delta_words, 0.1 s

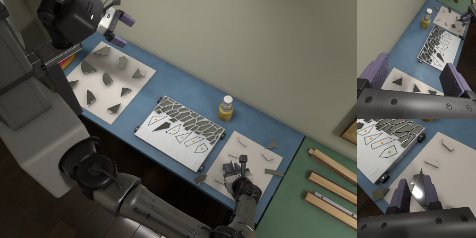R 189 1243 456, -18 60 78, 97 -1 23, 26. L -202 982 897, 80 57 -18, -23 0 -97, 94. Base. Camera 1323, -1 88 48, 100 1 0

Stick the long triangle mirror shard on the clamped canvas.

R left 37 up 4 away 32 cw 9 close 5 L right 0 B500500500
